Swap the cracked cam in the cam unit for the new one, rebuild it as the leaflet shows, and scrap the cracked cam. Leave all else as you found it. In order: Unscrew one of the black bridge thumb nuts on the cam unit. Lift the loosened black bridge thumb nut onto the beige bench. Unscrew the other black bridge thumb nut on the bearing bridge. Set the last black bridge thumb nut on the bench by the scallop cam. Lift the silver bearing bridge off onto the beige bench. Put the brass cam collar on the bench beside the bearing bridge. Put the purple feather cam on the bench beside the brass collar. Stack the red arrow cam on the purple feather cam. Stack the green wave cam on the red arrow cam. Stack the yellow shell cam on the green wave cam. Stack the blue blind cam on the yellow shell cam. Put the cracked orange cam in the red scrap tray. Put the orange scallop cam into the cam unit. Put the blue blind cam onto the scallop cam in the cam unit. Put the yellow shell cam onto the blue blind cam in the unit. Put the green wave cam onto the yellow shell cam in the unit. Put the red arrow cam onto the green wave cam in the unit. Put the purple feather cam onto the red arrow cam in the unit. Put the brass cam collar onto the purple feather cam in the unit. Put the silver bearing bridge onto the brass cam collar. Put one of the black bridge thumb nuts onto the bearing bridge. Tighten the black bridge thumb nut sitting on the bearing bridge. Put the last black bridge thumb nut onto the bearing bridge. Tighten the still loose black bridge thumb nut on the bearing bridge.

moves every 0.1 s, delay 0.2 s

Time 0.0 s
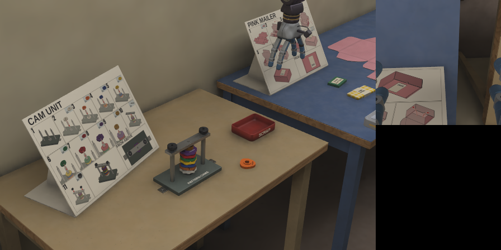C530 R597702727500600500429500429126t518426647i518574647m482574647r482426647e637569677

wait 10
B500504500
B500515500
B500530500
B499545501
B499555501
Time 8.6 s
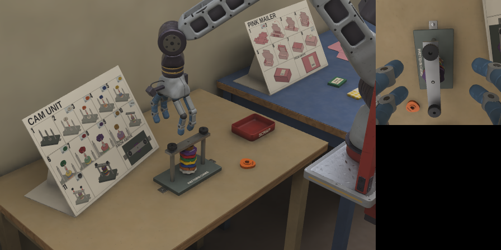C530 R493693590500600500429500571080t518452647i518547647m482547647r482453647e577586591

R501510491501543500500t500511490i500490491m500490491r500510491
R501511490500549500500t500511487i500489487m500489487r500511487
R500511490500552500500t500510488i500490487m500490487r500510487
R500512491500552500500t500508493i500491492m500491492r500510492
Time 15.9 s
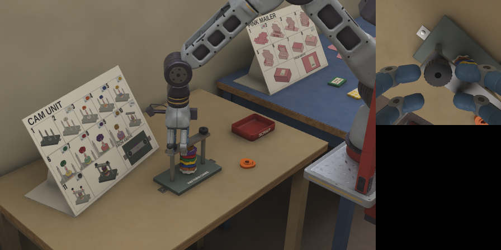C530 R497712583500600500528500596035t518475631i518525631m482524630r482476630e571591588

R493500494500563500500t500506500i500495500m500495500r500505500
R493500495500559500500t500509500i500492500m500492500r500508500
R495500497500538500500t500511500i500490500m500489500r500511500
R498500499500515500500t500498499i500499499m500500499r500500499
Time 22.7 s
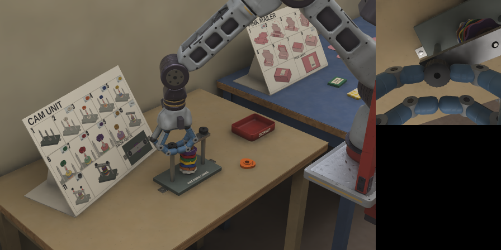C530 R496712581500600500575500566022t518481630i518518630m482507625r482493625e570592587

R504500509500437500500m500495498
R502500509500437500500
R500500510500437500500
R498500509500437500500
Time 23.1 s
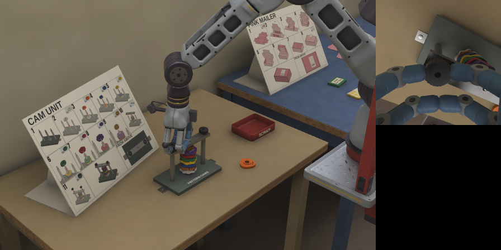C530 R497712584500600500507500600021t518481630i518518631m482507626r482494626e571590588

R496500509500437500500
R494501508500437500500
R493501506500437500500
R492501504500436500500
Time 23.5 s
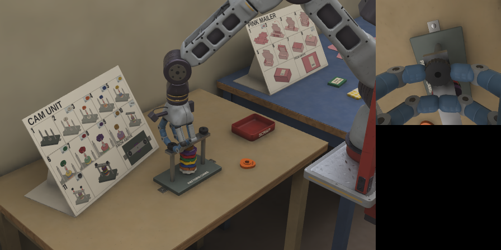C530 R495712588500600500420500559021t518481631i518519631m482507626r482494626e570591590

R491501502500437500500
R490500500500437500500
R491500498500437500500
R491501496500437500500
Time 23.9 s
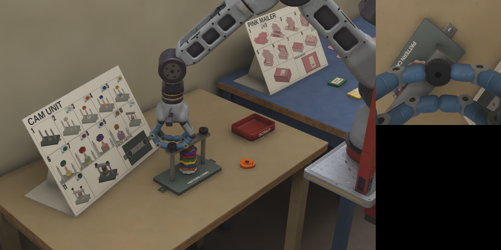C530 R492712589500600500401500485021t518482631i518519631m482507626r482494626e568593591

R493501494500437500500
R494500492500437500500
R496500491500437500500
R498501490500437501500
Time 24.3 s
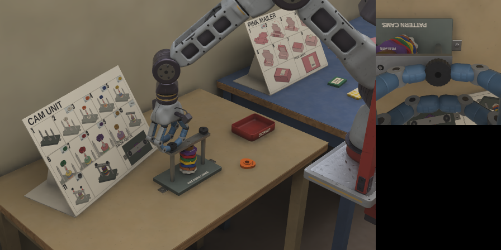C530 R489712586500600500450500413021t518482631i518519631m482507626r482494626e566595590

R500501490500437501500
R502500490500437500500
R505500491500437500500
R506500492500437500500t500508496i500486493m500496498r500504498
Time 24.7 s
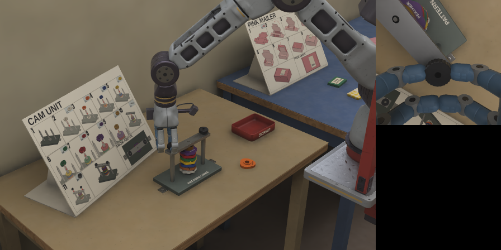C530 R488712583500600500537500407021t518482631i518519631m482507626r482494626e566595588

R508500494500437500500t500503498i500495498m500499499r500501499
R508501496499445500500t500500499i500500501m500501500r500499500
R502501500499487500500t500499500i500501500
R495501503500532500500m500501500r500499500
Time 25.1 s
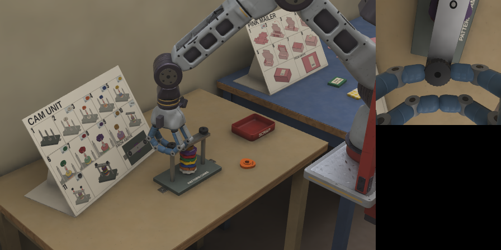C530 R491711580500600500594500467023t518480631i518519631m482507626r482493626e568594586

R493501505500557500500t500499500i500501500m500501500r500499500
R493500507500563500500t500498500i500503500m500503500r500497500
R495500508500564500500t500494500i500506499m500510502r500490502
R496500509500563500500t500494500i500508499m500514503r500485503
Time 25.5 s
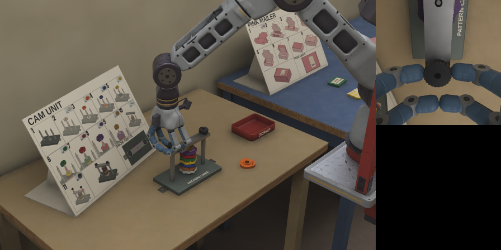C530 R489712582500600500557500418027t518478631i518521631m482509626r482492626e566595587

R499499509500563500500t500497499i500505499m500513503r500487503
R501500510500563500500t500501500i500501500r500491502
R503500509500563500500i500498500m500505501
R505500508500563500500m500502501
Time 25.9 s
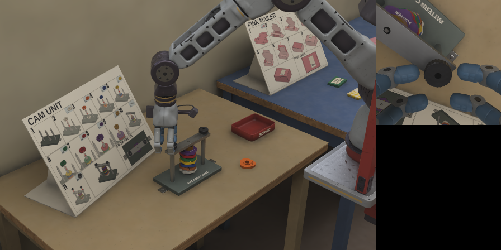C530 R488712585500600500471500404038t518474630i518528630m482522629r482478630e566595589

R507499506500563499500i500498500r500499501
R508500505500563499500m500501501
R509500503500562500500
R510500501501562500500
